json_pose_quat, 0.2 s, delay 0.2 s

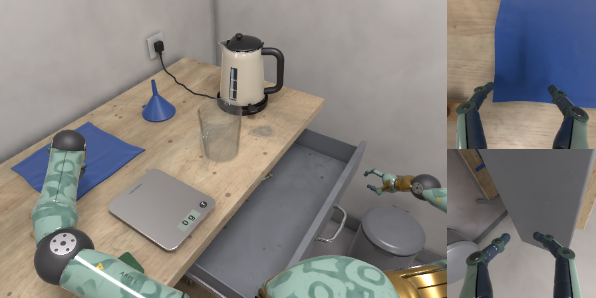R 473 -348 62, 75 32 -57, 53 22 82, 26, tips 0 -19 96, 0 18 97. L 506 477 201, 32 34 -88, 72 -69 0, 63, tips 0 38 97, 0 -37 97. Camera -116 175 783, 75 -11 -66, -17 -98 -3
{"right": {"position": [0.473, -0.348, 0.062], "rotation": [0.255, 0.491, 0.739, 0.384], "gripper": 0.026, "thumb": [0.000, -0.019, 0.096], "index": [0.000, 0.018, 0.097]}, "left": {"position": [0.506, 0.477, 0.201], "rotation": [0.096, -0.893, -0.381, -0.220], "gripper": 0.063, "thumb": [0.000, 0.038, 0.097], "index": [0.000, -0.037, 0.097]}}

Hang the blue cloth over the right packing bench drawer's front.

{"right": {"position": [0.474, -0.348, 0.062], "index": [0.000, 0.019, 0.097]}, "left": {"position": [0.509, 0.474, 0.166], "rotation": [0.097, -0.884, -0.400, -0.221], "gripper": 0.064}}
